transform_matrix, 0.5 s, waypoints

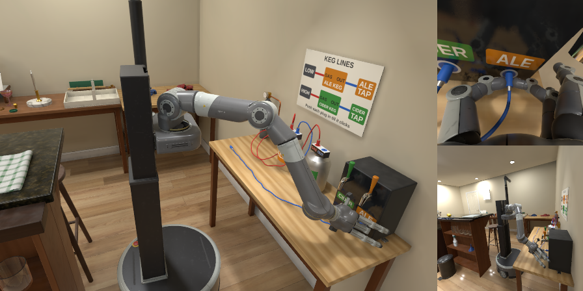R 740 -499 820, 87 -6 -50, 6 -98 21, 10, tips 0 -19 158, 30 95 176, 0 14 161, -30 95 177. Base. Camera -102 -1112 1610, 28 84 -47, 95 -30 4
matrix: 0.498 0.056 0.866 0.740 0.212 -0.976 -0.059 -0.499 0.841 0.213 -0.497 0.820; gripper: 0.010; thumb: 0.000 -0.019 0.158; index: 0.030 0.095 0.176; middle: 0.000 0.014 0.161; ring: -0.030 0.095 0.177
base: 0.000 0.000 0.000

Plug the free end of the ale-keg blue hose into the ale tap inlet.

matrix: 0.498 0.049 0.866 0.741 0.209 -0.976 -0.064 -0.499 0.842 0.213 -0.496 0.820; gripper: 0.029; thumb: 0.000 -0.027 0.158; index: 0.030 0.114 0.166; middle: 0.000 0.024 0.161; ring: -0.030 0.113 0.166
